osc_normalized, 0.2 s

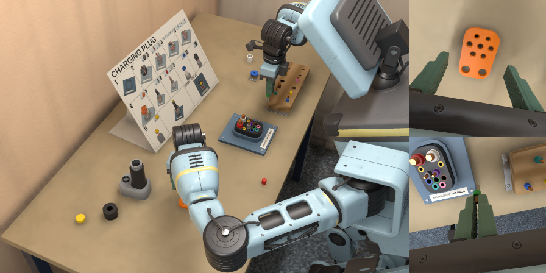R 449 -96 148, -1 -1 -100, 11 -99 1, 4. L 502 307 45, 0 -1 -100, 96 27 0, 76. Base. Camera 42 989 1091, 36 -60 -71, -86 -52 0

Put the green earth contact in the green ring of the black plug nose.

[0.013, 0.279, -0.041, 0.000, 0.000, 0.000, 1.00, 0.000, 0.000, 0.000, 0.000, 0.000, 0.000, -0.37, 0.000, 0.000, 0.000]
